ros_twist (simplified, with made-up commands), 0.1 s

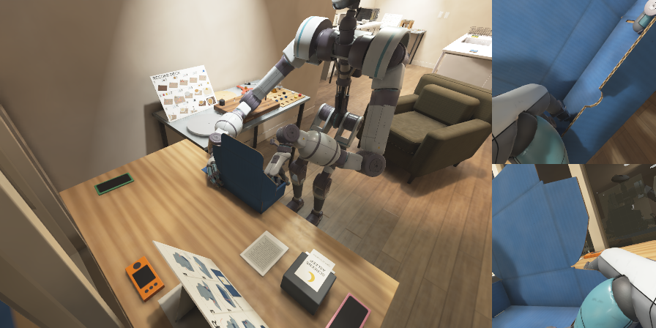R 761 -100 12, 7 86 -51, 93 13 36, 66, tips 46 21 152, 30 108 154, 6 105 154. L 643 115 24, 0 40 -91, -100 -1 -1, 86, tips 22 13 152, 25 -132 152, 9 -55 93. Base. Camera 1297 519 751, -58 -54 -62, -70 71 4

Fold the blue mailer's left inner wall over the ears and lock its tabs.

right_twist: {linear: {x: 0.000, y: 0.000, z: 0.000}, angular: {x: 0.00, y: 0.00, z: 0.00}}
right_gripper: {position: 0.076}
right_thumb: {thumb_x: 0.000, thumb_y: 0.000, thumb_z: 0.000}
right_index: {index_x: 0.000, index_y: 0.000, index_z: 0.000}
right_middle: {middle_x: 0.000, middle_y: 0.000, middle_z: 0.000}
left_twist: {linear: {x: 0.010, y: 0.022, z: -0.002}, angular: {x: 0.00, y: 0.01, z: -0.11}}
left_gripper: {position: 0.086}
left_thumb: {thumb_x: 0.000, thumb_y: 0.000, thumb_z: 0.000}
left_index: {index_x: -0.028, index_y: 0.002, index_z: -0.008}
left_middle: {middle_x: 0.000, middle_y: 0.000, middle_z: 0.000}
cmd_vel: {linear: {x: 0.000, y: 0.000}, angular: {z: 0.00}}
